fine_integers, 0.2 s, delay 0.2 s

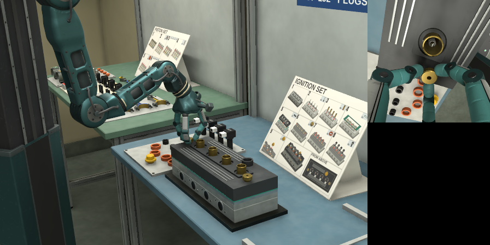R 299 297 124, 0 -1 -100, -76 -65 0, 22, tips 0 -19 151, 17 10 151, -18 10 151. Base. Camera 910 -1139 715, -38 87 -33, 92 38 -6
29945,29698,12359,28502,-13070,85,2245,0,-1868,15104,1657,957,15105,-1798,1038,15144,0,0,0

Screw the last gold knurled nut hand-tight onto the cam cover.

29941,29674,12329,21412,-22952,-73,607,0,-1313,14876,556,377,14587,-671,423,14637,18,0,-2
